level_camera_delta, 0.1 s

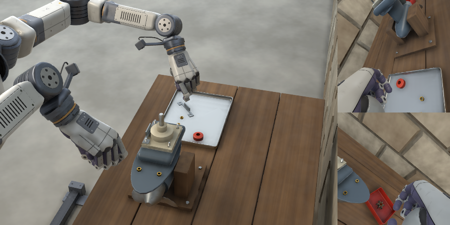R -157 723 743, 0 100 0, 96 0 -30, 7, tips 17 31 106, 18 63 108, 6 43 74, -10 40 67, -21 39 59. L 21 912 1232, 11 99 0, -30 4 95, 25, tips 16 -20 106, 16 -74 108, 6 -44 74, -10 -41 66, -21 -39 60. Base. Camera 1012, -2 62 78, 100 3 0

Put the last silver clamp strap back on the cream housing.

R500500500500500500500t500500500i499500500m500500500r500500500l500500500 L512529536499487508500t500500500m500500499r500500500l500500500 B500500500
